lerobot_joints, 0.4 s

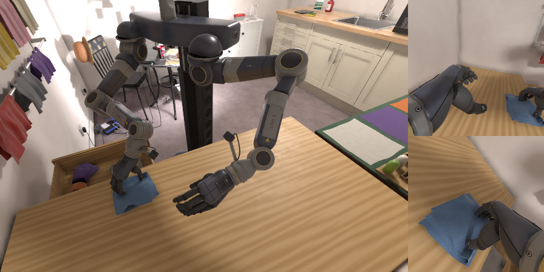R joints -10 61 -83 73 23 -87 90, 484 121 796, 1 0 -100, 99 -11 1, 67, tips 16 6 124, 21 88 125, 4 89 125, -12 89 121, -27 89 109. L joints 96 97 -124 89 24 42 102, 453 397 951, 35 -70 -62, -92 -13 -37, 69, tips 15 -5 125, 21 -89 125, 4 -89 126, -13 -90 122, -27 -88 110. Torso joints 530. Base. Camera 660 625 1449, -59 -44 -67, -58 82 -3
{"right_j1.pos": -10.4, "right_j2.pos": 61.3, "right_j3.pos": -82.7, "right_j4.pos": 72.9, "right_j5.pos": 23.0, "right_j6.pos": -87.5, "right_j7.pos": 89.9, "right_grip.pos": 70, "right_thumb_x.pos": 15.5, "right_thumb_y.pos": 6.1, "right_thumb_z.pos": 124.5, "right_index_x.pos": 20.9, "right_index_y.pos": 88.1, "right_index_z.pos": 125.2, "right_middle_x.pos": 3.9, "right_middle_y.pos": 89.0, "right_middle_z.pos": 125.5, "right_ring_x.pos": -12.5, "right_ring_y.pos": 88.8, "right_ring_z.pos": 121.5, "right_little_x.pos": -27.4, "right_little_y.pos": 89.4, "right_little_z.pos": 109.1, "left_j1.pos": 96.1, "left_j2.pos": 97.4, "left_j3.pos": -124.5, "left_j4.pos": 89.0, "left_j5.pos": 24.3, "left_j6.pos": 42.1, "left_j7.pos": 102.0, "left_grip.pos": 72, "left_thumb_x.pos": 14.6, "left_thumb_y.pos": -4.6, "left_thumb_z.pos": 124.6, "left_index_x.pos": 21.4, "left_index_y.pos": -88.9, "left_index_z.pos": 125.5, "left_middle_x.pos": 3.5, "left_middle_y.pos": -89.2, "left_middle_z.pos": 125.6, "left_ring_x.pos": -13.0, "left_ring_y.pos": -89.6, "left_ring_z.pos": 121.9, "left_little_x.pos": -27.1, "left_little_y.pos": -87.6, "left_little_z.pos": 109.6, "t1.pos": 529.7, "forward.pos": 0.0, "left.pos": 0.0, "turn_left.pos": 0.0}

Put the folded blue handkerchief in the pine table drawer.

{"right_j1.pos": -11.3, "right_j2.pos": 59.6, "right_j3.pos": -81.4, "right_j4.pos": 73.6, "right_j5.pos": 21.4, "right_j6.pos": -94.1, "right_j7.pos": 97.3, "right_grip.pos": 72, "right_thumb_x.pos": 16.0, "right_thumb_y.pos": 4.2, "right_thumb_z.pos": 124.5, "right_index_x.pos": 20.9, "right_index_y.pos": 87.4, "right_index_z.pos": 125.2, "right_middle_x.pos": 3.9, "right_middle_y.pos": 87.8, "right_middle_z.pos": 125.4, "right_ring_x.pos": -12.5, "right_ring_y.pos": 88.4, "right_ring_z.pos": 121.5, "right_little_x.pos": -27.7, "right_little_y.pos": 90.3, "right_little_z.pos": 109.2, "left_j1.pos": 96.1, "left_j2.pos": 97.3, "left_j3.pos": -124.5, "left_j4.pos": 89.0, "left_j5.pos": 24.3, "left_j6.pos": 42.1, "left_j7.pos": 102.0, "left_grip.pos": 73, "left_thumb_x.pos": 14.6, "left_thumb_y.pos": -4.3, "left_thumb_z.pos": 124.6, "left_index_x.pos": 21.4, "left_index_y.pos": -89.1, "left_index_z.pos": 125.5, "left_middle_x.pos": 3.6, "left_middle_y.pos": -89.4, "left_middle_z.pos": 125.6, "left_ring_x.pos": -13.0, "left_ring_y.pos": -89.8, "left_ring_z.pos": 121.9, "left_little_x.pos": -28.0, "left_little_y.pos": -90.9, "left_little_z.pos": 108.4, "t1.pos": 530.1, "forward.pos": 0.1, "left.pos": 0.0, "turn_left.pos": 0.0}
